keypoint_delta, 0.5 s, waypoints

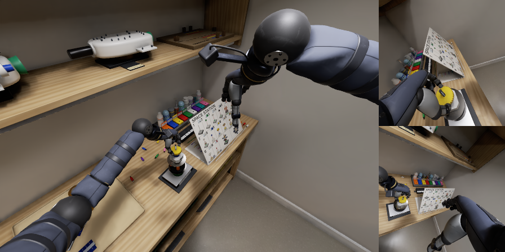R 114 248 362, 0 100 0, -3 0 100, 96, tips 15 -12 123, 21 106 124, 4 106 125, -13 107 122, -28 104 102. L -64 561 488, 23 97 -12, -47 0 -88, 27, tips 15 -17 124, 15 -73 125, 6 -45 63, -10 -43 56, -22 -42 51. Base. Head -2 41. Camera 776, 0 65 76, 100 0 0

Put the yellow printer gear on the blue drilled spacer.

R500500500 L500515500498501496502501504t500502500i500498500m500500500r500500500l500500500 B500500500
